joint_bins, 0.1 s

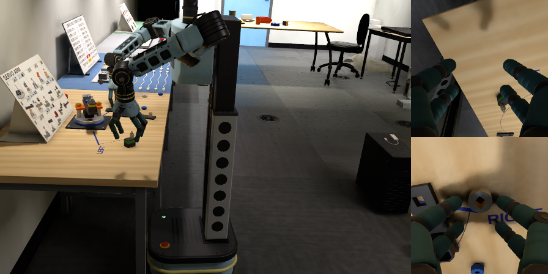R joints 86 67 -114 116 -100 68 -27, 374 -277 17, -8 1 -100, -23 -97 0, 40, tips 19 -28 131, 19 28 131, -19 28 131, -19 -28 131. L joints 30 121 -54 123 115 -62 162, 280 438 136, -6 -17 -98, 94 -34 0, 54, tips 19 35 131, 19 -35 131, -19 -35 131, -19 35 131. Torso joints 699. Base. Camera 201 1788 674, -12 -92 -37, -99 11 6

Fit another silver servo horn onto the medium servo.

128 128 128 128 128 128 128 56 128 133 128 128 123 128 128 123 128 128 133 128 128 128 128 128 128 128 128 124 128 128 128 128 128 128 128 128 128 128 128 128 128 128 128 128
